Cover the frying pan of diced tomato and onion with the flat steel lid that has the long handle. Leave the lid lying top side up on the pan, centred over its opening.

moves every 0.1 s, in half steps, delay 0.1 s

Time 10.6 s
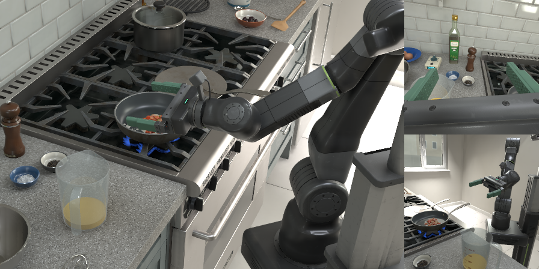C535 R484696565411516543540479589110e609636556

hold
R499500502
R497502505
R495504511499502497500
R492506516500502496500
R490508522500502493500
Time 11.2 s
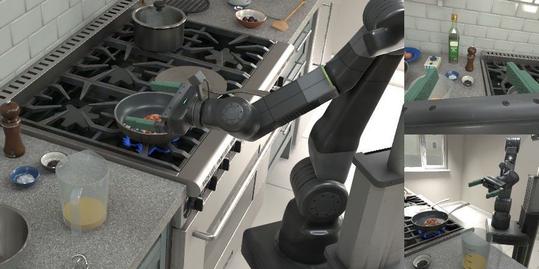C535 R483696566412517544540478589110e609636555

R488512530500504493500
R485514538499504490500
R481518545499504487500
R481520552499506487500
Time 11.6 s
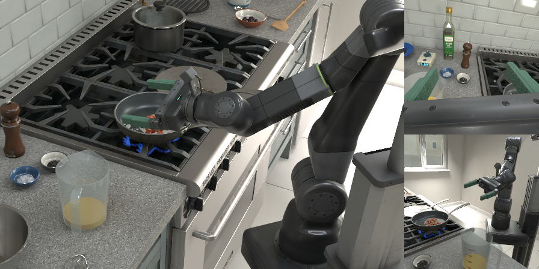C535 R480699572414522546541476588110e606636553

R483524560499506487500
R486526567498506485500
R489528576496506483500
R494530584496506483500
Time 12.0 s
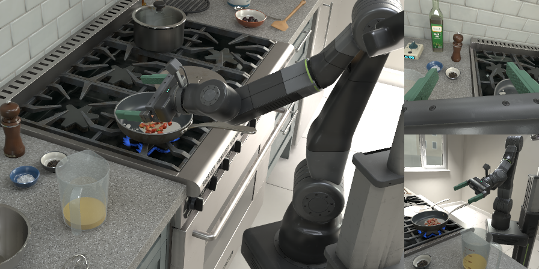C535 R476704584419532549541473587110e599635552

R499532590495508482500
R505534596493508481500
R512536600493508481500
R520538606490508482500
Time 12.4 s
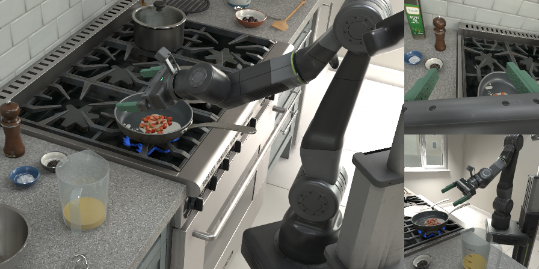C535 R476711603426544551542471586110e592634552

R529538607489508484500
R540540609489508484500
R550542608487508482500
R558540606486508484500
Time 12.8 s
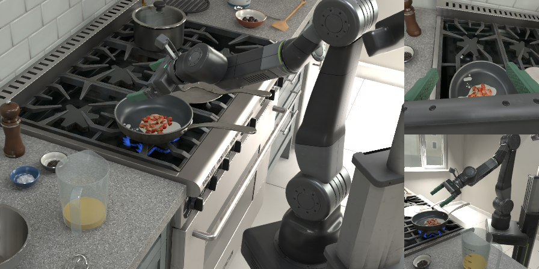C535 R481718626435557551543472586110e584634557

R567540603485508486500
R576540596484508488500
R580536590485508490500
R585534583485508490500
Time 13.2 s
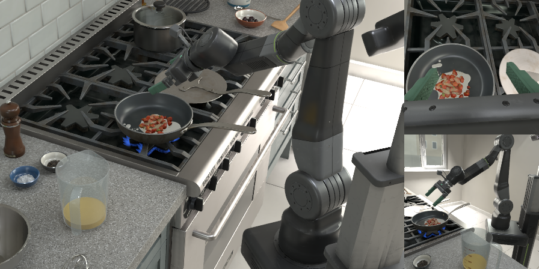C535 R495727648444569546544477587110e580635566

R587532575485508490500
R588528566484508492500
R588526556484508495500
R586524548486506496500
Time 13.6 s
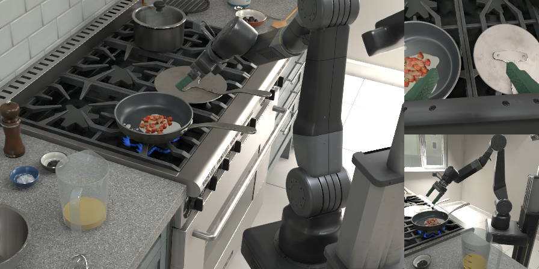C535 R514734664451577540548485587110e580637576

R583520541488506497500
R577518535488506497500
R570516528489504498500
R563514524491504499500
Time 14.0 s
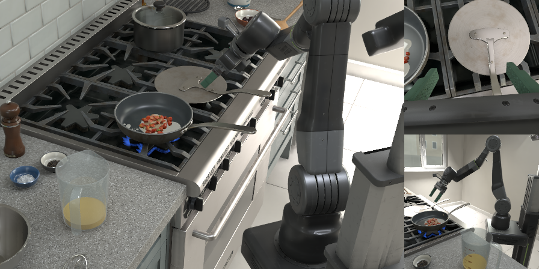C535 R532739673454582534551493586110e583638583

R556510517491504499500
R545508512494504498500
R533506507496502500500
R524504503496502500500
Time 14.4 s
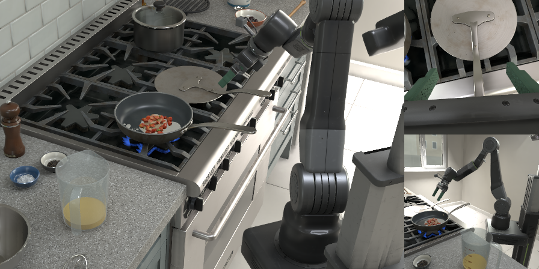C535 R544741678455584530553498585110e586639587

R513502501
R504500500
hold
hold
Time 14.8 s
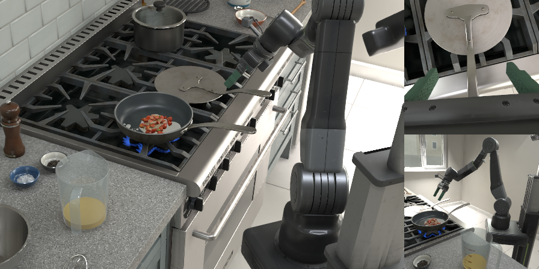C535 R547742679456585529554500584110e587640589

hold
R499498497
hold
R500498496
R500498496
hold
R499498497
hold
R498500499500500500460
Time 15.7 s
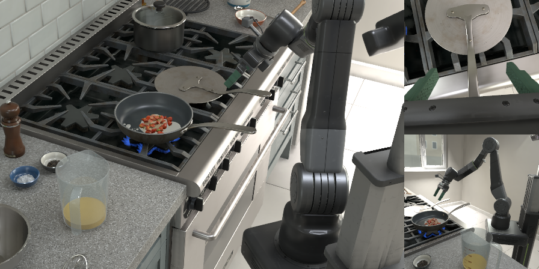C535 R547742678456585529554500584110e587640588

R496512500502500501460
R493524500502500504460
R488542504504498505500
R483554508505498508460
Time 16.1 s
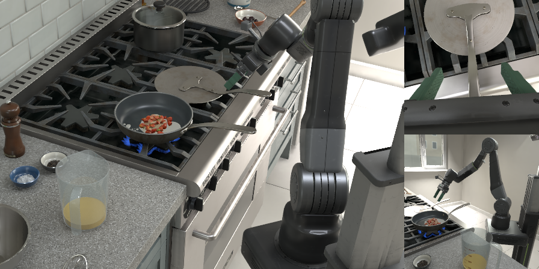C535 R546745678454584529554500584083e587640590

R486556507504500505475
R491550503502500501487
R494538501
R497526501
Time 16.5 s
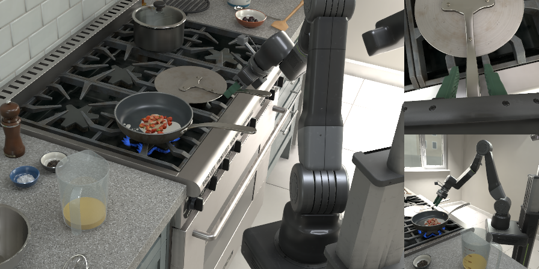C535 R543757680452582530553500585040e585644599

R499512497
R499504497
hold
R501500498500500500460
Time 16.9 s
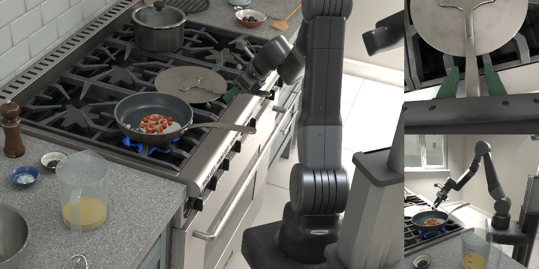C535 R543760680452582530553500585040e585645602

hold
hold
hold
hold
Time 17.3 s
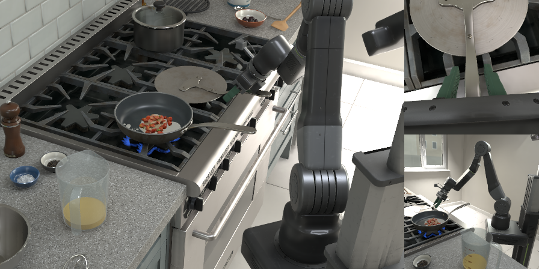C535 R543760680452582530553500585028e585645602

hold
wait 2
R499486497
R499472497
R499450497
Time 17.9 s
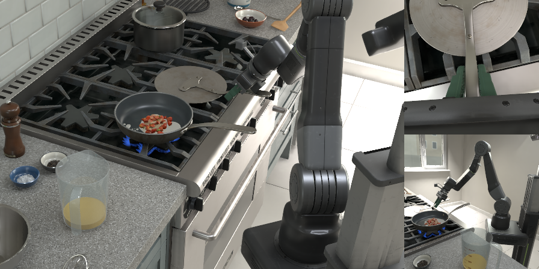C535 R543759680452583530553500585020e585645601

R498436496
R495432492
R495436490
R495450490
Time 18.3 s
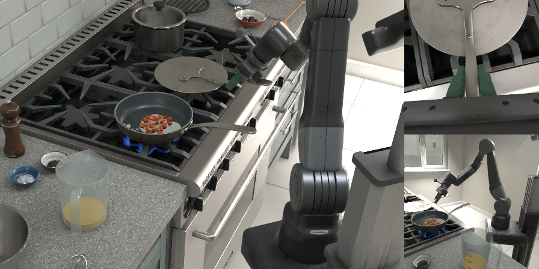C535 R543748679453583530553500585020e586642593

R495468490
R497482493
hold
R498494499504500505500
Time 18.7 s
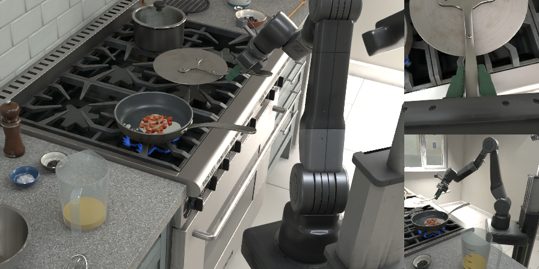C535 R542742677453583530553500585020e586640588

R499496497
hold
R501496498502500504500
hold
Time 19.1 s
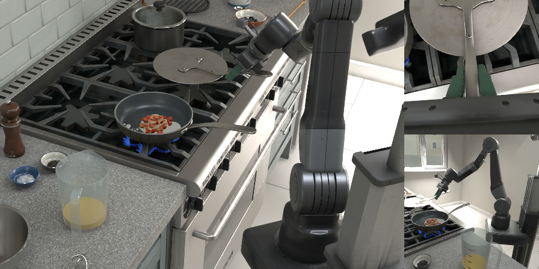C535 R542742677452582530553500585020e586640588

hold
R493492488502496504500
R487488475502490504500
R479486455503484502500
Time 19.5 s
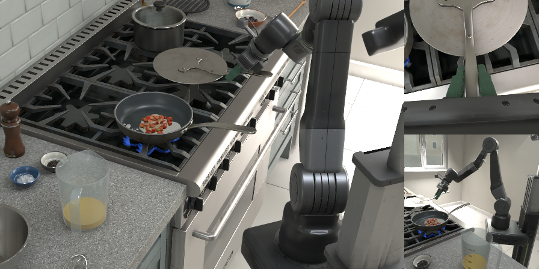C535 R542742677451582530552500585020e586640588

R471486438502478501500
R463488421502470501500
R457492408501466503500
R454496404502466504500
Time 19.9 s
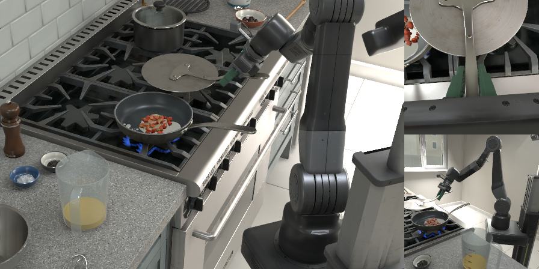C535 R535740665448583521537499593020e585638581

R455500407502466504500
R463506417501468503500
R469514430500474504500
R478520453500484504500
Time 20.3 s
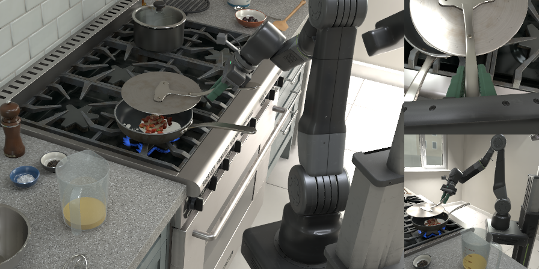C535 R526741646444583508512499599020e584636574

R487524472501492503500
R496522488
R499516494
hold
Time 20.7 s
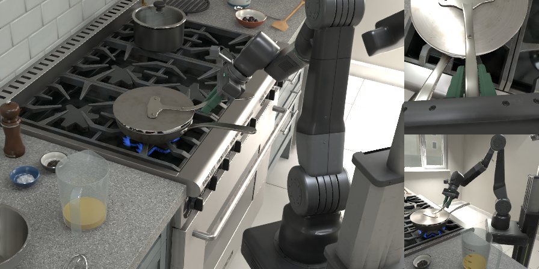C535 R523746639444583503504499600020e583636575

R499498497500500504500
hold
R501496498
R501496498498500503500
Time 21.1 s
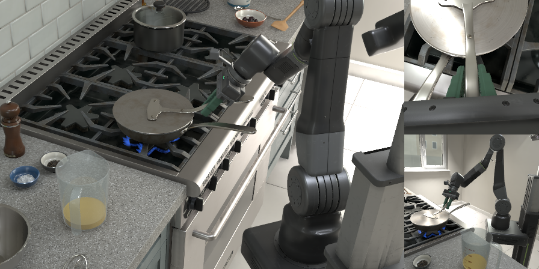C535 R522747638443582503504499600020e582637576

R501498498
R499502497497500501524
R499502497
hold
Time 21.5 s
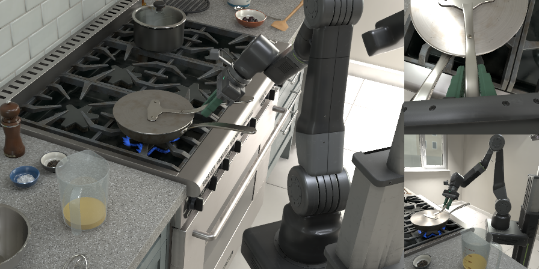C535 R523748638444583502504500600020e582637577

hold
hold
hold
R501498498
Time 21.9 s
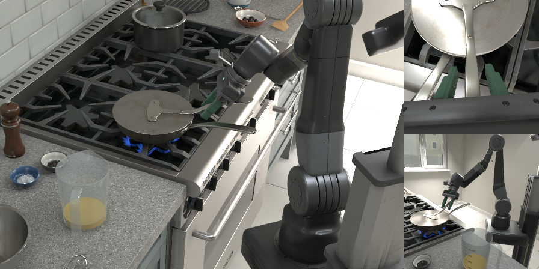C535 R522748638443582502504501600044e582637577

R504484498498500499500
R508466498499500497526
R520442499500500496500
R534424498500500496540
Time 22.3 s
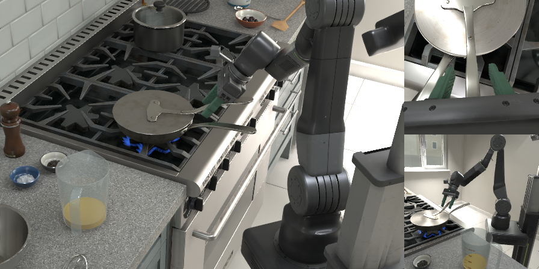C535 R523746638444583501504501600054e583636574

R550416496500500493540
R562418497500500493500
R569430497500500493500
R568444498499500494500
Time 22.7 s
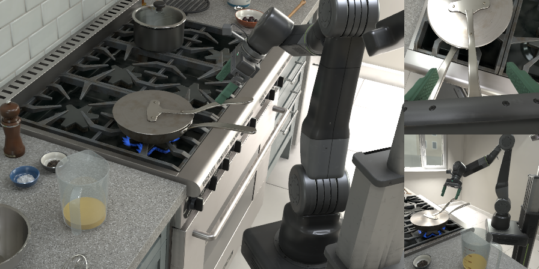C535 R533727637448585502505500600110e587634560

R553462498498500496500
R537478498498498496500
R517490499499498497500
hold
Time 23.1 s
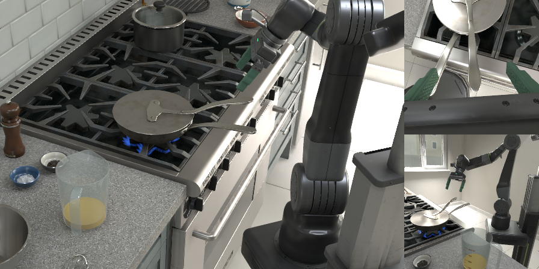C535 R545718637450587501504501600110e588634553

hold
hold
R501500498
hold
hold
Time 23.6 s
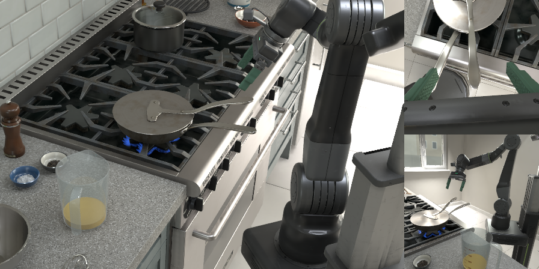C535 R545718637451587501504501600110e588634552

hold
hold
hold
hold
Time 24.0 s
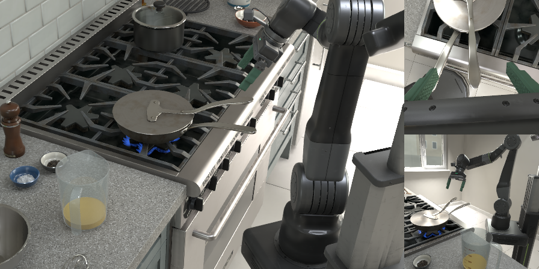C535 R546718637451587501504501600110e588634552

hold
hold
hold
hold
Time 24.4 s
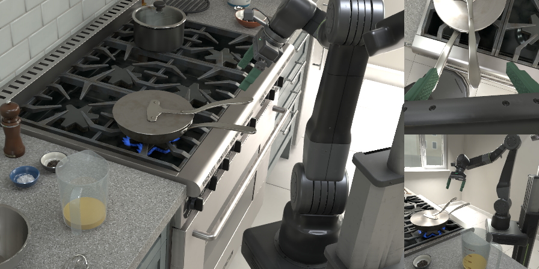C535 R546718637451587501504501600110e588634552

done
